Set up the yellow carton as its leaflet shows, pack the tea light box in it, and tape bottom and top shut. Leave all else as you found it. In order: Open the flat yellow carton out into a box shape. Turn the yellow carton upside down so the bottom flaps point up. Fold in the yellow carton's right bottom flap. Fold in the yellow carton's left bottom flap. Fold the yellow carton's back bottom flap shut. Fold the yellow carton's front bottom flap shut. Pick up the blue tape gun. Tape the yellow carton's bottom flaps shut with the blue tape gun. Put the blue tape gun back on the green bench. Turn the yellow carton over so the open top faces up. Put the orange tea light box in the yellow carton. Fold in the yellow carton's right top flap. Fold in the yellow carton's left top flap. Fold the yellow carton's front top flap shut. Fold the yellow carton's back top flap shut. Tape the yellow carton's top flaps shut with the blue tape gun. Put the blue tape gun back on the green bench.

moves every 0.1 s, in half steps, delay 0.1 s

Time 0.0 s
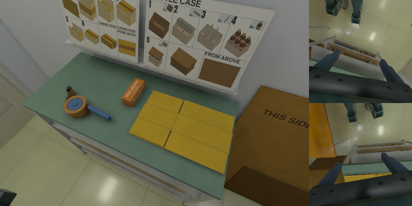C555 R510615239500600501404500527110e565594199 L425617248499600501404499527110e361596232

hold
B503500499
B512502496
B525503493
B538505489
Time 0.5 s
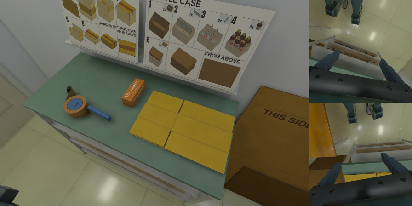C555 R512614243500600501404500528110e566594202 L427616252499600501404499528110e362596238

B548506486
B556507483
B562507481
B565508480
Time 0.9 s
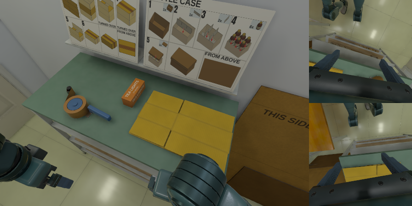C555 R520614263500600501405500532110e572594220 L436617276499600501405499533110e371596265

B565508480
B563508481
B560507482
B553506484
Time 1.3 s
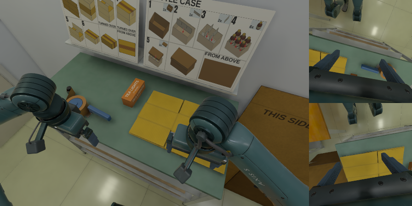C555 R531615286500600501407500537110e580594240 L448617304499600501407499538110e382596297

B543505486
B533504490
B521503494
hold
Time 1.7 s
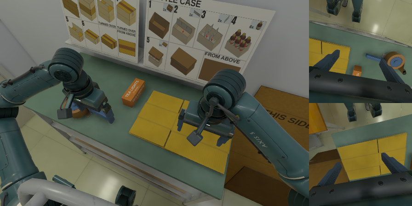C555 R538615299500600500408500540110e585594251 L455617320499600500409499541110e389596314

hold
hold
R502502501500500500460 L505508510506506500460e499496498 B501500500
R507506504500500500460e505494491 L515518525515516500460e500488494
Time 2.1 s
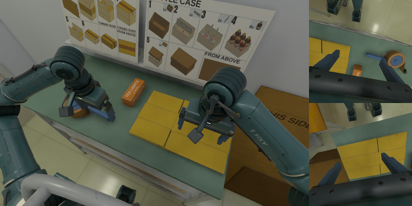C555 R538615298500600501408500540107e585594251 L455617320500600502409499542106e389596314

R513510504500500500460e506492485 L526528545529530500460e500482492
R518512501500500500460e510494482 L536538563543542502460e504492499
R524516503500500500460e512494481 L544542578553556505460e508508509
R527518506500500500460e513492479 L552542586560564509460e509518513
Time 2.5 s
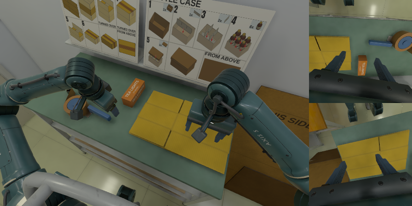C555 R542617300500600500408500540071e587592248 L463624333502596529425482564070e390595314

R527518506500500500460e511490476 L552534584563568512460e505520512
R528518504500500500460e509488478 L548524577562568516460e498530512
R528518504500500500460e509488478 L542516569563566521460
R527518506500500500460e508492479 L538510561562566525460
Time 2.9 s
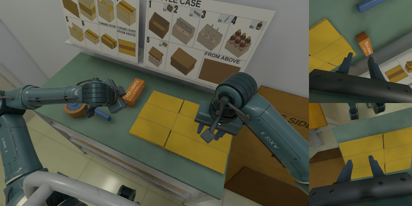C555 R548621301500600500408500540035e590590243 L473630349515576564464444575034e391600317

R525518505500500500465e508498486 L535504552562564529466
R526518504 L529502542561562533500
R527520506 L525500535563560535500
R527520506 L523500528562558537500
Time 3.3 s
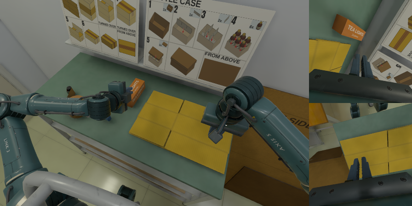C555 R553625302500600500408500540000e592591241 L479630359533549581511413548000e386606316

R527518506 L522498519564558538500
R528518504500502500500 L517500511563556540500
R528518504 L515500505563554540500
R528520504 L515502498563554540500
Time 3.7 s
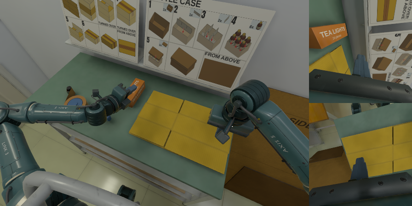C555 R559629303500600500409500541000e594594239 L483630362556524579546411495000e378612312

R527518506 L516504494565554540500
R527518506 L515504492565552540500
R527518506 L514508489563552540500
R528520504 L512510487561554539500
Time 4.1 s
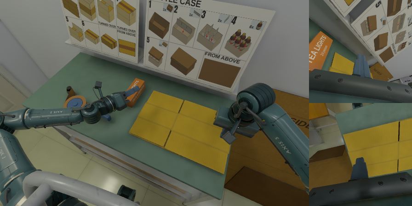C555 R565633304500600500409500541000e596597238 L487631360578511561556444439000e372617307

R527518506 L510512486562556537500
R527518506 L509514484562556537500
R527520506 L507518483559558539500
R528520504 L506518485557560540500e511508514
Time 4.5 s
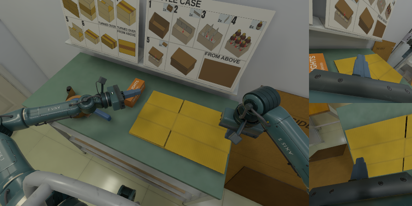C555 R570637305500600500409500541000e597599237 L489634357594514531532493406000e371618306

R528518504 L503518488557560540500e524504524
R525518505 L499520489557560540500e529494528
R527518506 L498516487555562539500e538480532
R528520504 L497518489553564541500e549474538
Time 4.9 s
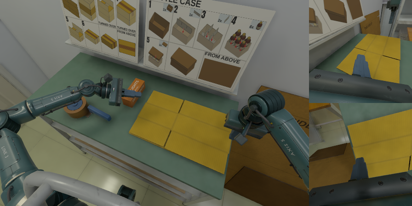C555 R576641306500600500409500541000e598601236 L489638355593536500486537408000e377617311

R528520504 L496520493550564542500e556468537
R527520506 L493522494550564542500e562466537
R527518506 L493522496548564543500e567464535
R528518504 L492524500548564543500e572462532
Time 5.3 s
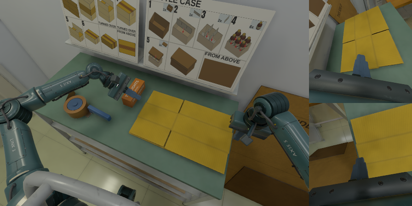C555 R582645307500600500409500541000e599604235 L488642354572566479436553444000e389610319

R528518504 L491528503547566545500e574460526
R527518506 L490528505545564547500
R525518505 L491526510545564547500
R526520504 L491524516543564546500
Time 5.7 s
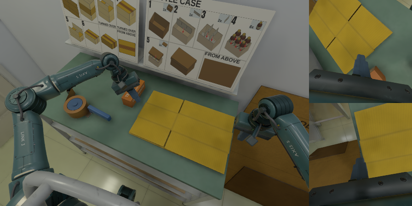C555 R588649309500600500409500541000e600606235 L486648355535592481407536498000e404603324

R526516504 L490518520539558545500
R522514504 L492512519532548539500
R513510504 L494506515523534528500e540474497
R508508502 L497502510515522519500e526484497
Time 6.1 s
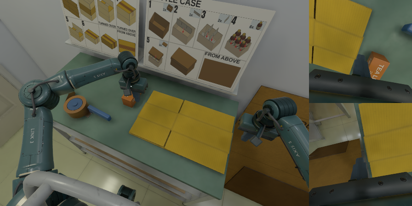C555 R592652309500600500409500541000e601607235 L484651359504600497407505537000e416597324

L499500504508510509500e513494500
R502500501 L500502500
L500502500500500500500
L500500500
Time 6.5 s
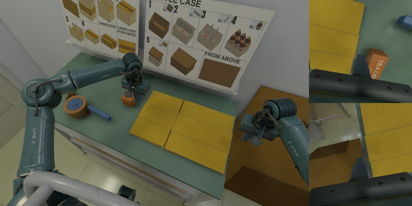C555 R593652309500600500409500541000e601608235 L484651359500600500409500542000e418596324

R500500500500502500500 L500502500
R498508499 L500510500
R496520501 L500520500
R492540500e502508499 L498538501
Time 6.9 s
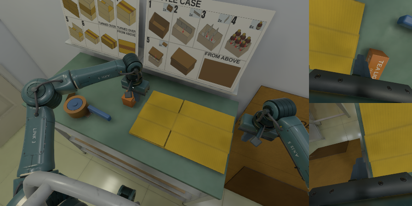C555 R592654309500600500409500542000e601608235 L484653359500600500409500542000e418597324

R490556499 L497556503500502500500
R488562498500502500500 L497566503
R487562500 L497564503500502500500
R492548500500502500500 L497552503e499514504
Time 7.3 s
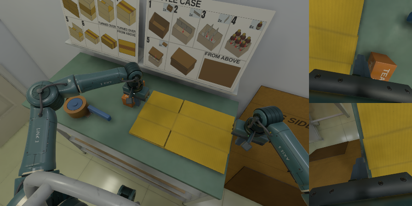C555 R590666309500600500410500543000e602612235 L484666360500600500410500543000e417603326

R496532501 L498538501e501512504
R498516499 L500524500e499508502
R498508499 L500518500
R500504500 L500510500
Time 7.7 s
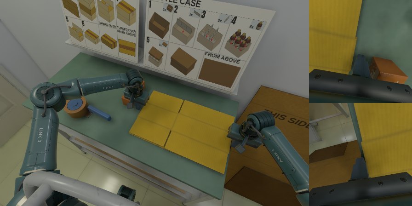C555 R589671309500600500410500543000e602614235 L483671360500600500410500543000e417604327

L500512500
hold
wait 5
R501500502 L502506501
L502502499
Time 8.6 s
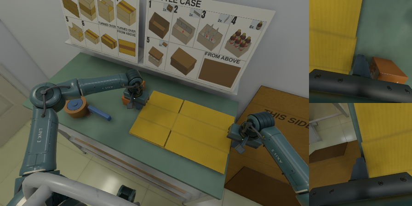C555 R589671309500600500410500543000e602614235 L483671360500600501410500543000e417604327

R499500502 L505498497
R498500501 L509496497
R495500503 L512496495
R493500502 L512496493
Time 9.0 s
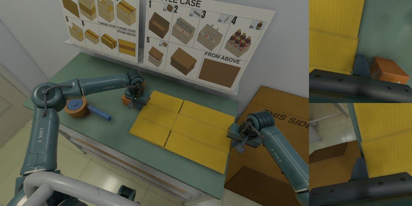C555 R589671310500600500410500543000e602614236 L485671360500600500410500543000e418604327

R495500503 L512498495
R498500501 L509500497
R498500501
hold
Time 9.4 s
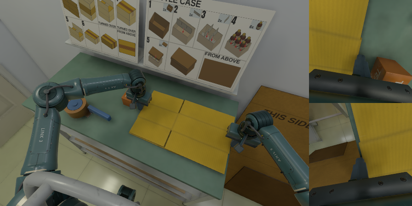C555 R589671310500600500410500543000e602614236 L486671359500600500410499543000e419604327

hold
R495494503
R495486503
R493472504 L503500497
R493462504503498505500 L504500493
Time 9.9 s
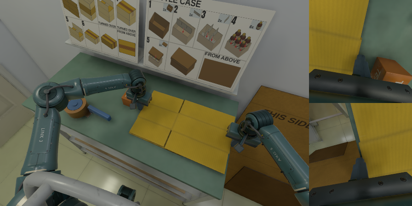C555 R588669310500600500410500543000e601613236 L486671359500600501410499543000e420604327

R496450501505498512500 L511500484
R499442496509498519500 L519500472499498498500
R503430490514494529500 L532500455499496498500
R504422487520492539500 L545500438498494493500
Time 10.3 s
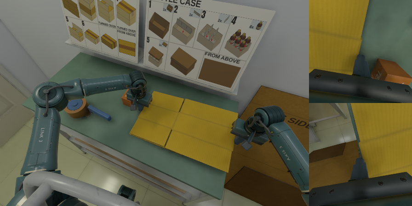C555 R589659309492600503410491542000e603611232 L487671356499600501409499541000e420603327

R496418484521492548500 L558498425493494481500
R483418489522490552500e510500465 L566496417486494469500e485504500
R475428493519492547500 L566494424483494458500e473512500
R475438495517494542500 L563492435481494451500
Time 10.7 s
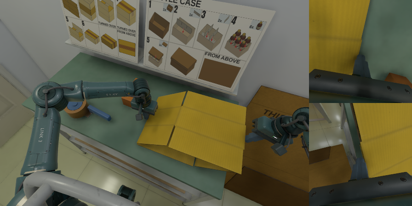C555 R589642306460590516416457533000e605611224 L498670342513599496408513536000e418604327

R462452503513496535500 L555494454478496448500
R448466514512498531500 L544494471478498448500
R428484525510500524500 L527494487480500448500
R418498530507500519500 L512490495483500451500
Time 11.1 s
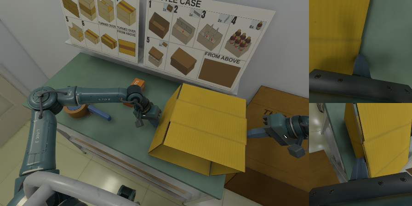C555 R580633307439576522428435526000e606614224 L508669333547586483419551529000e407614327

R416510529503500511500 L507474498485500454500
R426516526502500507500e496502513 L507454496484500456500
R439524522 L514430494486500462500
R453526517 L519416493489500467500e481504492
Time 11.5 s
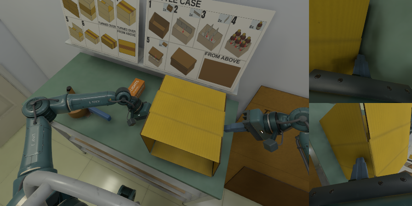C555 R564634313434571524433430524000e605615227 L510662332572564474440577522000e398623324

R467524511 L521424494491500474500
R484518506 L516452494494500484500
R502506499 L502504501500500500500
R521498494 L488548505504500514500
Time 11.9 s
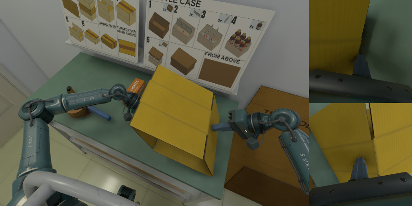C555 R559638315434571524433429524000e605616228 L513649331581551471452586518000e397623324

R539492487 L477580508509500526500
R549488481 L472584508512500531500
R554488481 L463566512510502530500
R553492482 L456546516508500523500
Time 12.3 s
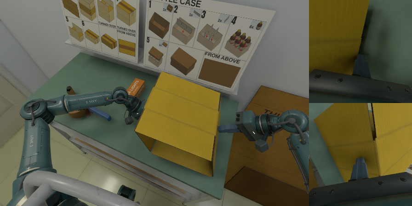C555 R567637312434571524433429524000e606616225 L508665333570567475437575523000e398622325

R540496485 L460524515506500516500e487486494
R526498489499500498500 L470510510503500509500e487488494
L486502506
hold
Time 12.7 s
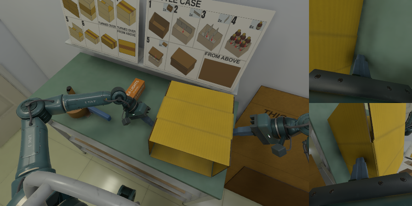C555 R574636309434572524433430524000e606616223 L501669336563574477430567526000e396621323

hold
hold
R500502500503502505540 L498488501497500495540
R500502500507504512540 L495474503496500486540
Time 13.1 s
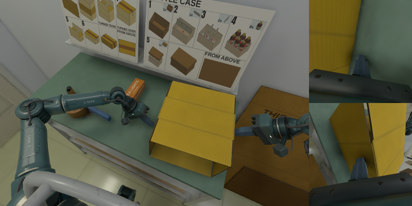C555 R574636309434571525433429524000e606616223 L501668336564573477431568525000e395621323

R500504500512508522540 L493456502491498474540
R498506501516512532540 L496440501488496463540
R498508499521514542532 L502430501487490452532
R498506499524516547500 L509428497487486446500
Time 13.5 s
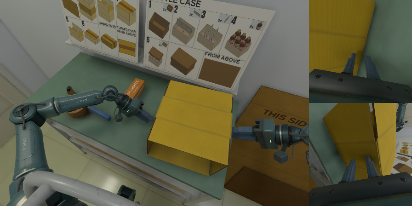C555 R574637309423552537452414520036e608623215 L500657336581553475450585517036e387626319

R502506499526518547500e505534447 L515432492485482444500
R502506499526518547500e501540454 L519438493487478444500
R502504499522514540500e496562470 L516450494489480453500
R502504499516510532500e492578479 L514460496492484464500e491550483
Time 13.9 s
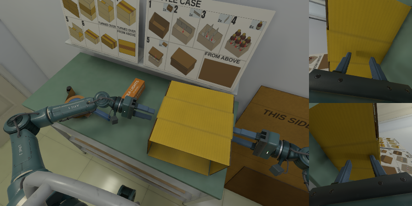C555 R574638309417517552484401507050e608633206 L503644335597518484483598505050e380634314

R502504499513508527500e488576486 L509468497494488471500e494556484
R502504499509508519500e486560490 L507476498494490477500e498546487
R502502501507506512500 L504484499496494484500
hold
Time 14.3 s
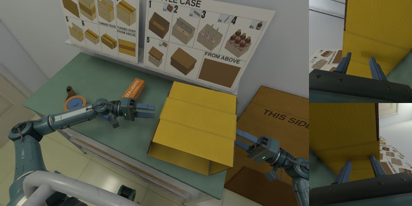C555 R575639309418501558499400500050e606645203 L504639335600501491499600500050e380643311

hold
R500500500
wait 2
Re498510501 L503500497500498500500
R499500502500498500500 L510500495
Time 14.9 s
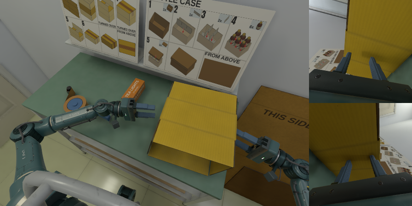C555 R575639309418500558500400500050e606646203 L504638334600500491500600500050e380643311

R494500505 L515500492500498500500e511508505
R490500505500498500500e495514509 L520500489e513512506
R486500504e493518508 L519502491e512510508
R486502504e496516507 L517500492e513508506
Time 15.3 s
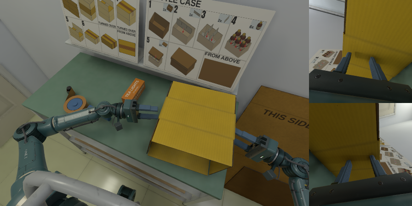C555 R574638310418500557500400500050e605649205 L508638333600500492500600500050e382645313

R488502505e496512505 L512500495e509506505
R488504505e496510505 L512502495e507508504
Re497506503 L509502497500500500500e507506504
hold
